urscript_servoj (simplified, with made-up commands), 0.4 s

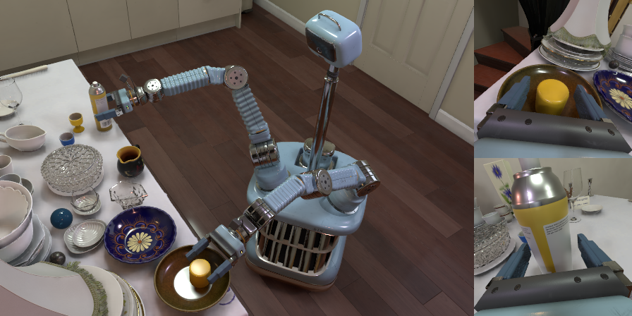R joints -20 -18 -71 89 39 2 111, 308 -809 850, 63 -75 -18, -77 -64 0, 91. L joints -44 72 -64 25 61 29 159, 791 -183 822, 85 -47 -25, -48 -88 0, 85. Torso joints 183. Camera 1410 99 1855, -70 -22 -68, -33 94 4
right: servoj([-0.3512, -0.3114, -1.2452, 1.5476, 0.6866, 0.0424, 1.9376])
right: rq_move(9)
left: servoj([-0.7686, 1.2531, -1.1220, 0.4308, 1.0643, 0.5138, 2.7832])
left: rq_move(25)
set_torso([0.183])

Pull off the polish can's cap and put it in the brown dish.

right: servoj([0.1134, -0.4308, -0.8077, 1.7560, 0.6776, 0.0367, 1.9337])
left: servoj([-0.9728, 1.0213, -0.9980, 0.8925, 1.1199, 0.3930, 2.4608])
